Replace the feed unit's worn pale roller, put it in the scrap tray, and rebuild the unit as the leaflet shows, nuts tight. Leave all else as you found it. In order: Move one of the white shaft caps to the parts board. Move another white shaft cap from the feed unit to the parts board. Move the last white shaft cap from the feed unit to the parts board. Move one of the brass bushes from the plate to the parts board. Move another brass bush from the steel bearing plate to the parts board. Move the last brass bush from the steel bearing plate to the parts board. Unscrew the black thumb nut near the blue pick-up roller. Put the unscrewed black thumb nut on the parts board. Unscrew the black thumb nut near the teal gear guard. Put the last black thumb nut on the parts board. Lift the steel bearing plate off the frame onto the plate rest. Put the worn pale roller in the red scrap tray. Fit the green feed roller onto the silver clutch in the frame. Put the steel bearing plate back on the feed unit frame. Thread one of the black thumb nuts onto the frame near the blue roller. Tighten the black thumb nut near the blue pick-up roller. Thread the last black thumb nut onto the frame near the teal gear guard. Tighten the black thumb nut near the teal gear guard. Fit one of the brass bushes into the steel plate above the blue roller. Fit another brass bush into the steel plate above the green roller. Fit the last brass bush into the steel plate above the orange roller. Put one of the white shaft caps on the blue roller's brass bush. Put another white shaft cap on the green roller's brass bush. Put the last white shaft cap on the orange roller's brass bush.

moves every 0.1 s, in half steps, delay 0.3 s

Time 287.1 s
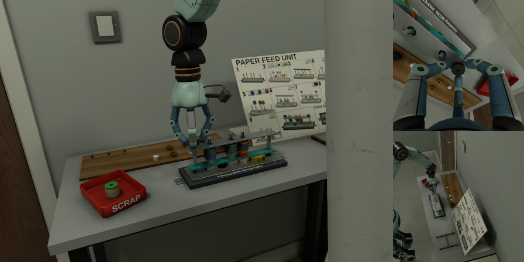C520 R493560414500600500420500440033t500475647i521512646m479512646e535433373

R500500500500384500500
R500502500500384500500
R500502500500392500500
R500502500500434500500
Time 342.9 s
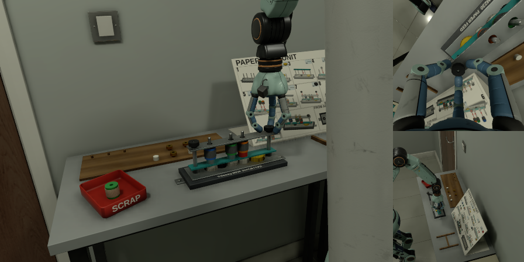C520 R544560432500600500434500575033t500475647i522512647m479513647e557430379

R500500500500386500500
R500500500499386499500
R500500500499394499500
R500500500500434500500
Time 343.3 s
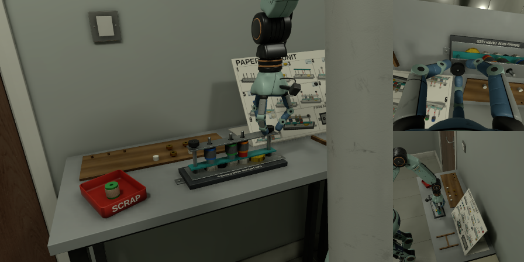C520 R544560432500600500400500498033t500475647i522512647m479513647e557430379

R500500500500476500500
hold
hold
Rt500505500i495497500m504497500
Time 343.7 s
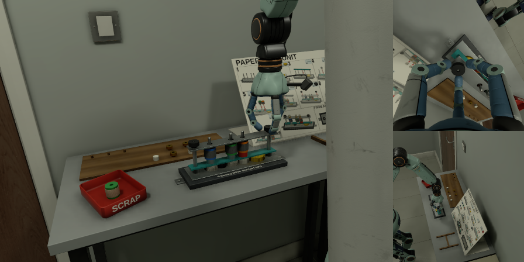C520 R544560432500600500419500441033t500475647i522512647m479513647e557430379

hold
Rt500505500i495497500m504497500
Rt500501500i495497500m504498500
Ri499500500m504498500
Rt500507497i492496496m507496497
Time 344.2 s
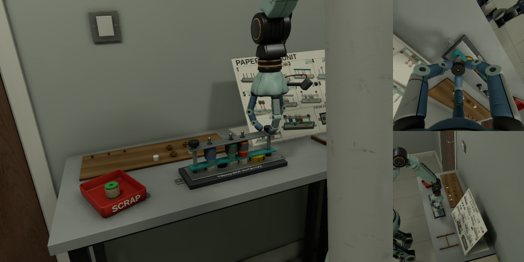C520 R544560432500600500420500440027t500478647i519511647m481511647e556430379

Rt500518491i480488487m519489488
Rt500522489i475485483m524486484
Rt500520490i476486484m523487485
hold
R500498500500506500500
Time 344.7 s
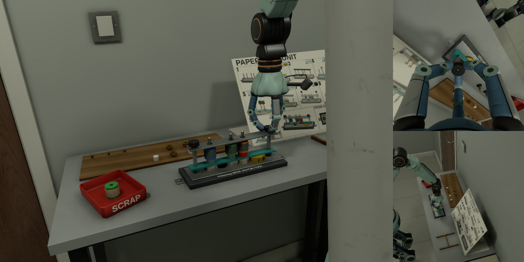C520 R544560432500600500420500440021t500480646i516509646m484509646e556430379

R500498500500544500500
R500498500500584500500
R500498500501600501500t500521490i475485484m523486484
R500498500501604501500t500523488i472484481m526484481
R500498500500604500500t500526486i469482477m529482478
